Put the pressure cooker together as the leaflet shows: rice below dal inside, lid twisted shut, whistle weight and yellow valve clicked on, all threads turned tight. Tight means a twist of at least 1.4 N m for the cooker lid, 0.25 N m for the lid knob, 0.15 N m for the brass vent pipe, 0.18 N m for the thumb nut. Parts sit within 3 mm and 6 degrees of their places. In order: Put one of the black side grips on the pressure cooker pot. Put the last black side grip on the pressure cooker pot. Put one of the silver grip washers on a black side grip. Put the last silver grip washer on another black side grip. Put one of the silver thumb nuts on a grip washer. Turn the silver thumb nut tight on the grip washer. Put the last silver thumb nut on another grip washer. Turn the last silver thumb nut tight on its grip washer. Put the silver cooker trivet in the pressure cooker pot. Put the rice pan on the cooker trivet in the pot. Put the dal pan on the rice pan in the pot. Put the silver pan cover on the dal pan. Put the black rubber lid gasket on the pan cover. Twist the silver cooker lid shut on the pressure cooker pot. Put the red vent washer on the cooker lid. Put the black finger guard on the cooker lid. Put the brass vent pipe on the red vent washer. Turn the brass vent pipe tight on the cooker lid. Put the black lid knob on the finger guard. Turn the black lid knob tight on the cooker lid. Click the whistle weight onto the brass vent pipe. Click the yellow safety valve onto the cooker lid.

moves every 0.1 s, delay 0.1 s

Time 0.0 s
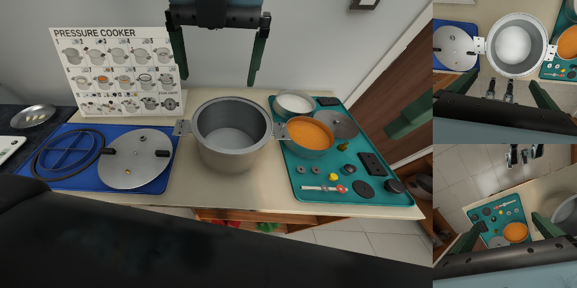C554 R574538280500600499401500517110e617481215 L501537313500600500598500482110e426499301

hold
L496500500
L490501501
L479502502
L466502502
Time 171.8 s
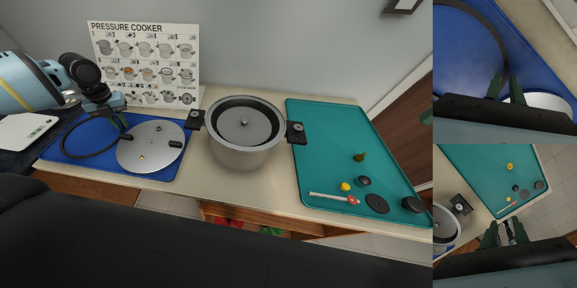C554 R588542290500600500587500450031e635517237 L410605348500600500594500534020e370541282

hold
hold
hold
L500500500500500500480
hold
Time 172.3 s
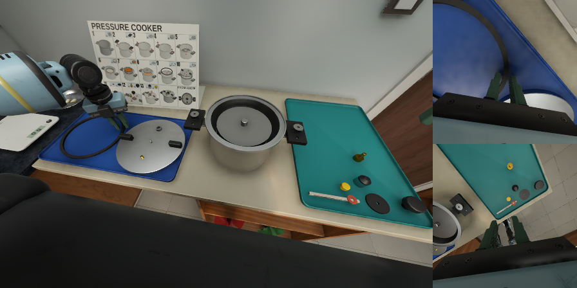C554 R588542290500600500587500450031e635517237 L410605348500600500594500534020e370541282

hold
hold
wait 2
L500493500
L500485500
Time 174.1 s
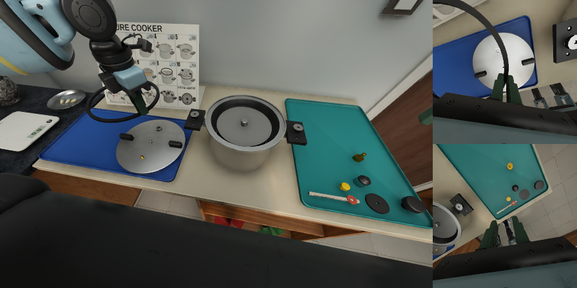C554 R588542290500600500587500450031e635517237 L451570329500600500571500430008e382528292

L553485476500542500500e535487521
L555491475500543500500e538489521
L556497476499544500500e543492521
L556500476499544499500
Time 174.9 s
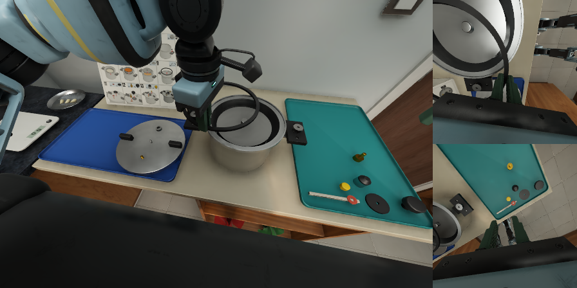C554 R588542290500600500587500450031e635517237 L496565309500600499455499411008e417521309

L520502492500516499500e519497502
L511501496500509499500e510499501
L505501498500505500500e506501501
L502500499e503502501
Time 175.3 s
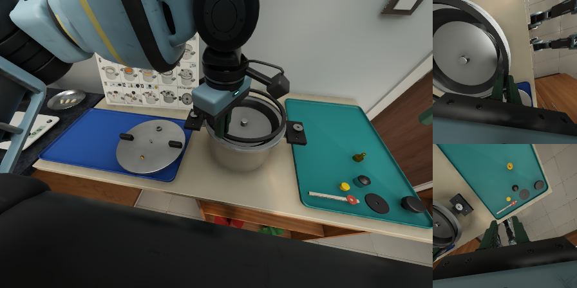C554 R588542290500600500587500450031e635517237 L504566305500600500437500423008e427521311

hold
L500500500
hold
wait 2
L500505500
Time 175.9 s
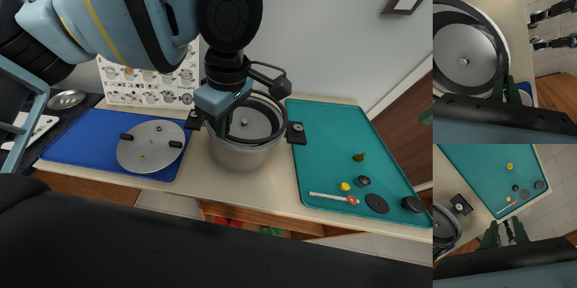C554 R588542290500600500587500450031e635517237 L505566305499600500436499423008e428522311

L500509499500500499500
L500511499
L500510500
L500508501
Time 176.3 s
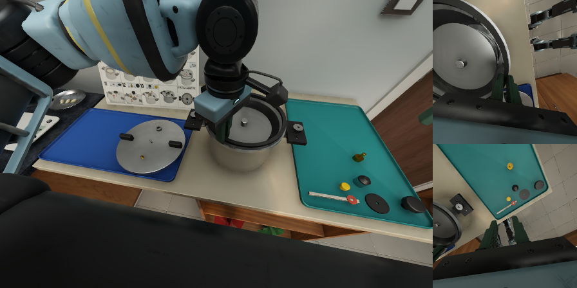C554 R588542290500600500587500450031e635517237 L505570305500600500436500423008e428523312

L500506501
L500504500
hold
hold
hold
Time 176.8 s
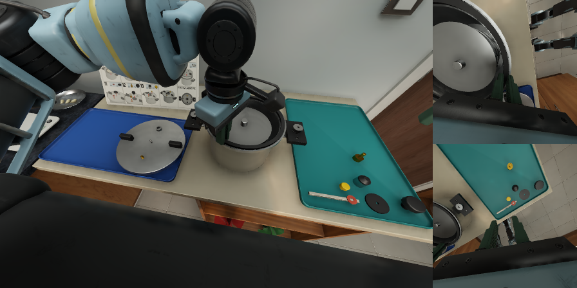C554 R588542290500600500587500450031e635517237 L505572305500600500436500423008e428525312

hold
hold
hold
L500501500500500500510
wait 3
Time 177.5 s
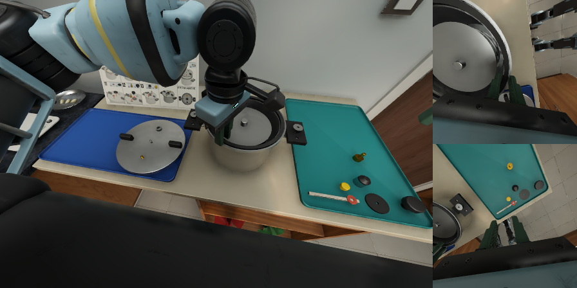C554 R588542290500600500587500450031e635517237 L505572305500600500436500423018e428525312

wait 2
L499495500
L497489500500502500540
L488485503501505500500
L477487507500508500500
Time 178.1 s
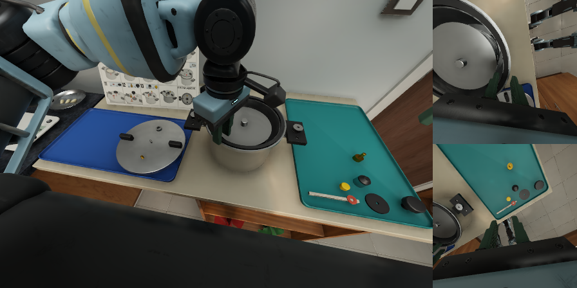C554 R588542290500600500587500450031e635517237 L504569305500600500434500424032e427524312

L463494511500513500500e465500494
L453501515500518500500
L446506517500520500500
L444509517500520501500
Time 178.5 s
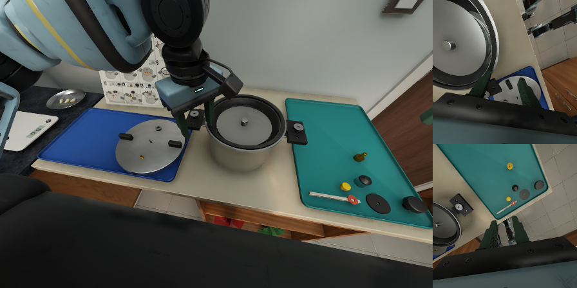C554 R588541289500600500587500450031e635517237 L487567311501600500420501440058e413524309

L444515517500521501500e451518480
L446518516499521501500e452515476
L446521517500520500500
L446524517500520500500
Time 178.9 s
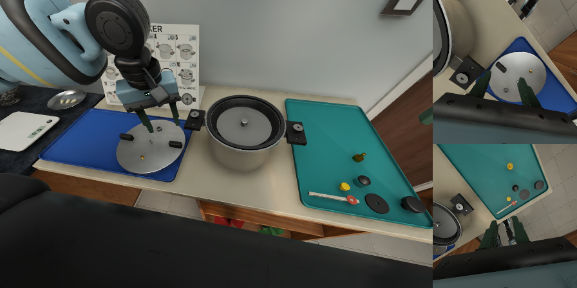C554 R588542290500600500587500450031e635517237 L463574318500600500406500467058e391532300

L447524516500520500500
L448524516500520501500
L449524516500519501500
L452523515500518500500
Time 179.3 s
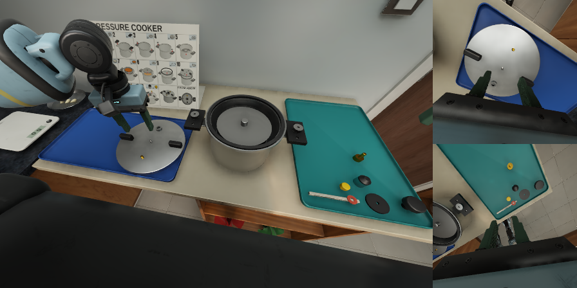C554 R588542290500600500587500450031e635517237 L441584325500600500400500495058e375540288

L459519513500516500500
L468514510501512500500e488501483
L480510506501508501500
L490506503500504500500
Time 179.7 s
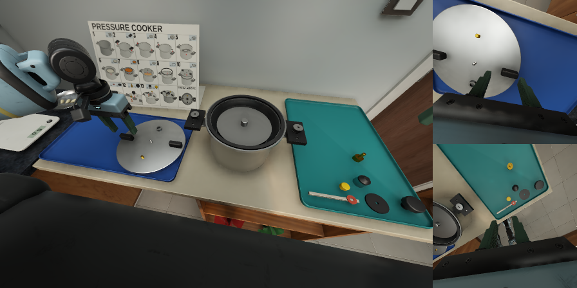C554 R588542290500600500587500450031e635518237 L424592330501600500401501516058e368543278

L496505502500502500500
L498502501
hold
L500500500
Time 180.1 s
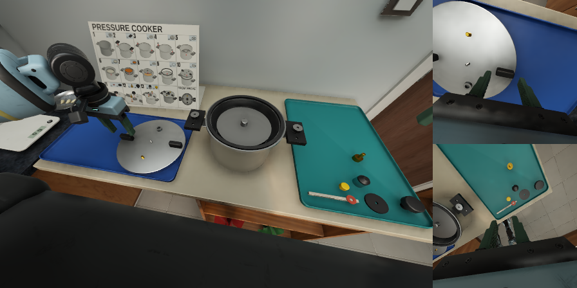C554 R588543290500600500587500450031e635518237 L422594331500600500402500519058e367544277

hold
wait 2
L501505499
L501510499500499500500
L501515499
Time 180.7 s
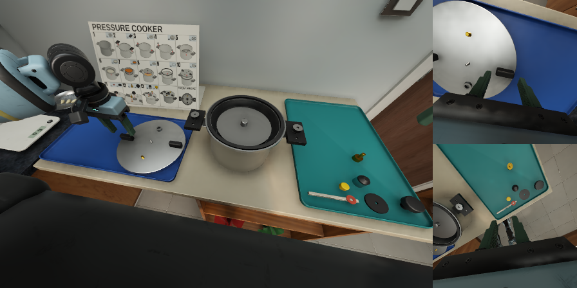C554 R588542290500600500587500450031e635518237 L423595331500600500402500519058e367544277

L501517499
L501514499
L501509500
L500504500500499500500
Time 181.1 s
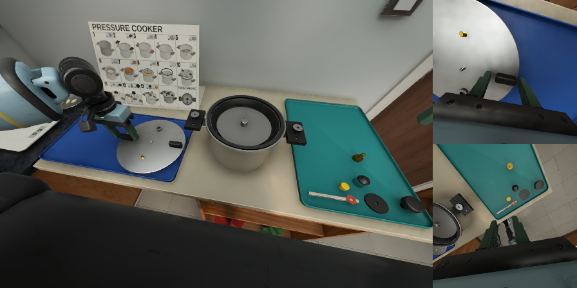C554 R588542290500600500587500450031e635518237 L423601331500600500402500518058e367546277

L500502500
L500501500
hold
hold
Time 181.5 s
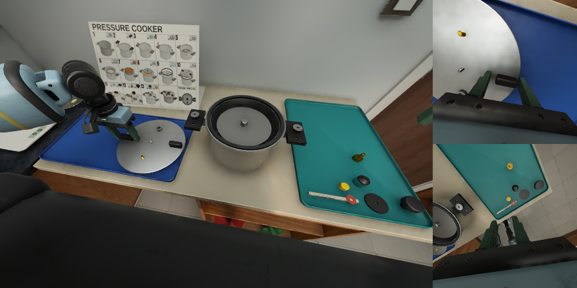C554 R588542290500600500587500450031e635518237 L423602331500600500401500517058e367546277

L500500500500500500460
L500500500500500500460
L500500500500500500460
L500500500500500500460
L500500500500500500490
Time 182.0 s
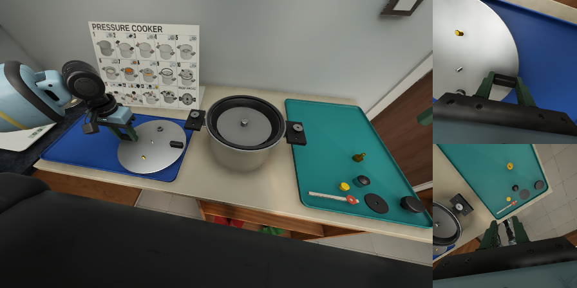C554 R588542290500600500587500450031e635518237 L423602331500600500401500517044e367546277

L500500500500500500490
L500500500500500500490
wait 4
R497503503500494501500 L500494500
R492506507501487502540 L500486500
R486512513502476504540 L501471501
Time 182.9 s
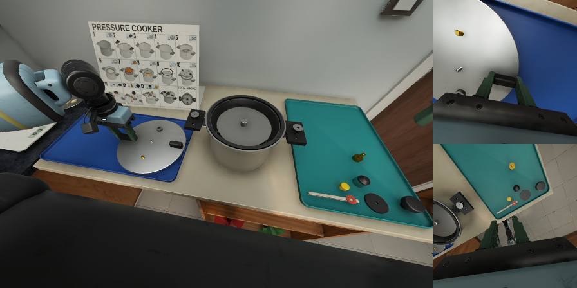C554 R588543291499600500589501455031e635518237 L423601331499600500401499517043e367546277

R481517518502466506540 L501458500
R477520521503460506540 L501450500
R475521522505457507530 L501448500e503483504
R475521522507457507500e495511516 L501451500
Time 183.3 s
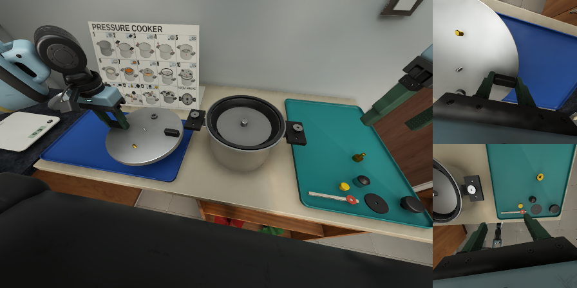C554 R579550299490600501599510504086e634521244 L423584331499600500401499517043e367542278

R476520522508457506500 L503455499
R475520523510457506500 L509464499500496499500
R475521523511458506500 L517474498500491499500
R476521523511458506500 L531484497499485499500
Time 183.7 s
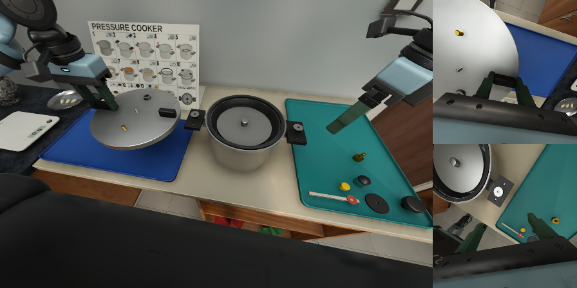C554 R568559308479598504576514564094e631526252 L425566330499600500401499513043e370536281

R477519521512460505500e492514516 L542489495500481498500
R481517518512465505500e493512513 L549493494500477498500e524490523
R485513514510473504500 L551495493500476499500e527488524
R490508509507483502500 L553496493500475499500e529490524
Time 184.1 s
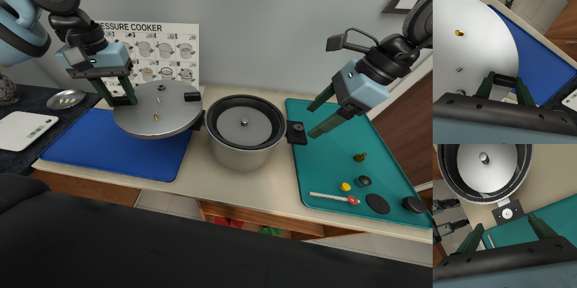C554 R559566317469595505530505595094e627532258 L443562328499600500402499482043e378532289

R495504505504491501500 L553497493500475498500e532489523
R497502502502496501500 L552497493501475498500
R498501501501498500500 L552497493501475498500
L553498494501475498500
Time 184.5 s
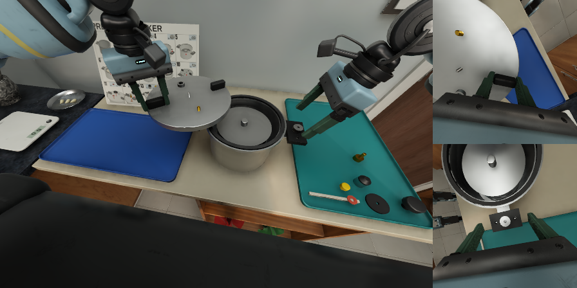C554 R557569319466594506518500598094e626535260 L465562325498600500415498447043e393527300

L553497494501475498500e541490517
L552497494501475498500e541489514
Re500499500 L552497493501474498500e543487510
L551498493501475499500e543490508
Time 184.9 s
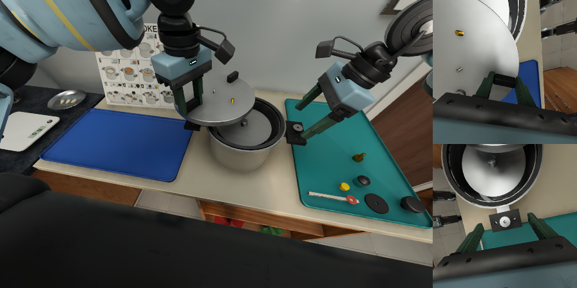C554 R557569319467594506517500599094e626535261 L488562322499600499441499419043e411523308

L551498493501476499500e545489505
L545497495502479499500
L535500496502483499500
R500499499 L523500497502488499500
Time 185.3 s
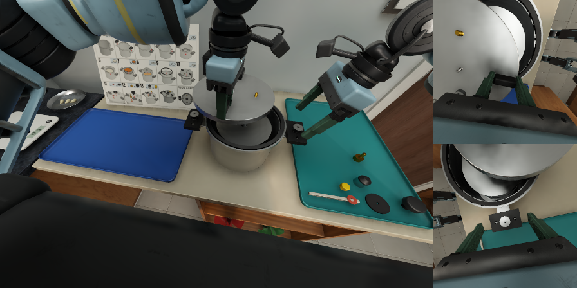C554 R557569319467594506517500599094e626534261 L508561319499600498472498404043e430518310

L513502499502493499500
L506502500
L503500500502499499500
hold
